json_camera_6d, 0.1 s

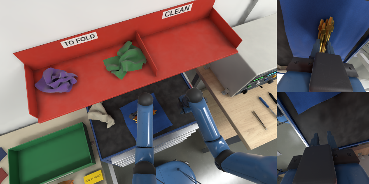R 257 101 981, -1 37 93, -28 -89 36, 30. L 38 138 1001, 2 44 90, 45 80 -40, 22. Base. Camera 991, -2 -44 -90
{"right": {"position": [0.257, 0.101, 0.981], "rotation": [-0.961, 0.252, -0.113, -0.276, -0.892, 0.358], "gripper": 0.030}, "left": {"position": [0.038, 0.138, 1.001], "rotation": [0.895, -0.409, 0.180, 0.446, 0.799, -0.403], "gripper": 0.022}, "base": [0.000, 0.000, 0.000]}

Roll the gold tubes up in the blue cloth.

{"right": {"position": [0.257, 0.101, 0.981], "rotation": [-0.961, 0.252, -0.113, -0.276, -0.892, 0.358], "gripper": 0.030}, "left": {"position": [0.038, 0.138, 1.001], "rotation": [0.894, -0.409, 0.180, 0.447, 0.798, -0.404], "gripper": 0.037}, "base": [0.000, 0.000, 0.000]}
